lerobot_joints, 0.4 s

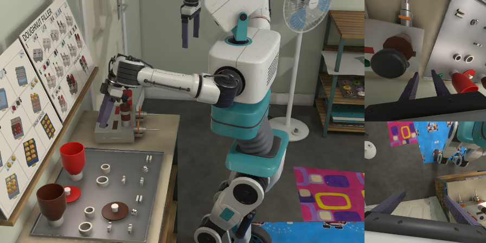R joints -13 130 25 109 -51 84 -150, 382 -335 298, 0 0 -100, 0 100 0, 128. L joints 104 23 -115 88 82 -83 104, 559 198 115, 24 34 -91, -66 75 11, 42. Torso joints 355. Base. Camera -351 1618 1128, 31 -79 -52, -93 -37 1
{"right_j1.pos": -13.2, "right_j2.pos": 130.0, "right_j3.pos": 24.5, "right_j4.pos": 108.9, "right_j5.pos": -51.0, "right_j6.pos": 83.9, "right_j7.pos": -149.8, "right_grip.pos": 100, "left_j1.pos": 103.8, "left_j2.pos": 23.4, "left_j3.pos": -115.0, "left_j4.pos": 87.8, "left_j5.pos": 82.0, "left_j6.pos": -82.7, "left_j7.pos": 104.4, "left_grip.pos": 33, "t1.pos": 355.4, "forward.pos": 0.0, "left.pos": 0.0, "turn_left.pos": 0.0}

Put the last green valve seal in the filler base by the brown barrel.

{"right_j1.pos": -13.2, "right_j2.pos": 130.1, "right_j3.pos": 24.5, "right_j4.pos": 108.8, "right_j5.pos": -51.0, "right_j6.pos": 83.9, "right_j7.pos": -149.8, "right_grip.pos": 100, "left_j1.pos": 101.0, "left_j2.pos": 28.5, "left_j3.pos": -122.7, "left_j4.pos": 87.0, "left_j5.pos": 72.7, "left_j6.pos": -82.0, "left_j7.pos": 119.5, "left_grip.pos": 33, "t1.pos": 354.5, "forward.pos": 0.0, "left.pos": 0.0, "turn_left.pos": 0.0}
